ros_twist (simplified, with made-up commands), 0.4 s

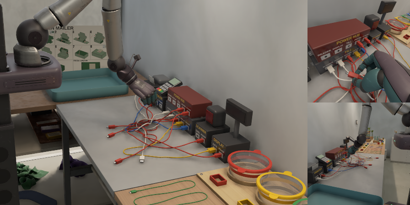R 548 -12 97, 37 22 -91, 50 -87 -1, 2, tips 16 35 124, 16 59 125, 6 45 63, -10 43 56, -22 41 51. Base. Camera -230 -1652 799, 41 84 -36, 91 -42 4

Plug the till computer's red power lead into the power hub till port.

twist: {linear: {x: 0.025, y: -0.060, z: 0.018}, angular: {x: -0.01, y: 0.00, z: -0.71}}
gripper: {position: 0.000}
thumb: {thumb_x: 0.000, thumb_y: 0.000, thumb_z: 0.000}
index: {index_x: 0.000, index_y: 0.000, index_z: 0.000}
middle: {middle_x: 0.000, middle_y: 0.000, middle_z: 0.000}
ring: {ring_x: 0.000, ring_y: 0.000, ring_z: 0.000}
little: {little_x: 0.000, little_y: 0.000, little_z: 0.000}
cmd_vel: {linear: {x: 0.000, y: 0.000}, angular: {z: 0.000}}
